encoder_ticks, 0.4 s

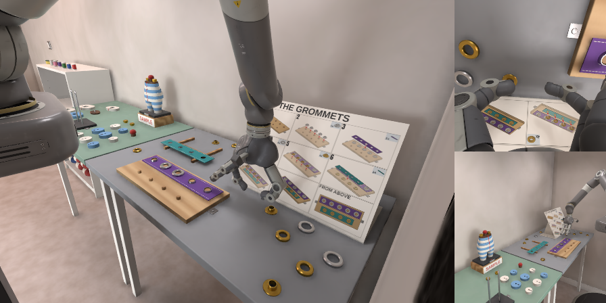R joints 52 54 39 110 -68 43 -87, 532 -168 53, 0 1 -100, -17 99 1, 47, tips 0 -37 158, 30 125 157, 0 34 160, -30 125 157. Torso joints 864. Camera 108 -553 435, 59 70 -41, 77 -64 1
2636,2667,2490,3302,1272,2538,1061,47,0,-37,158,30,125,157,0,34,160,-30,125,157,864

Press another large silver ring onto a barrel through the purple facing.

2690,2717,2499,3181,1291,2611,872,47,0,-37,158,30,124,158,0,34,160,-30,125,157,863
